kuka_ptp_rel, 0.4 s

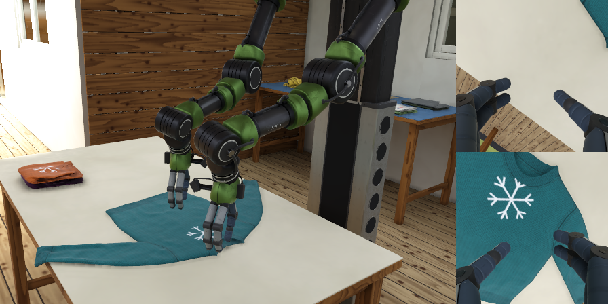R joints -16 26 55 -13 -113 -25, 558 -100 120, 7 8 -99, 77 62 10, 59, tips 0 -39 145, 12 37 146, -12 37 146. L joints -5 36 43 14 -103 31, 633 166 133, 17 10 -98, -89 -42 -19, 59, tips 0 39 146, 12 -37 146, -12 -37 146. Torso joints 816. Base. Camera 1201 813 609, -64 -71 -30, -75 66 3

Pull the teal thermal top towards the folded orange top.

R: PTP_REL {A1 -5.96, A2 -4.93, A3 7.23, A4 -4.72, A5 1.02, A6 -8.62}
R: GRIP(59.3)
L: PTP_REL {A1 -1.76, A2 -1.14, A3 1.96, A4 4.88, A5 4.41, A6 10.99}
L: GRIP(59.2)
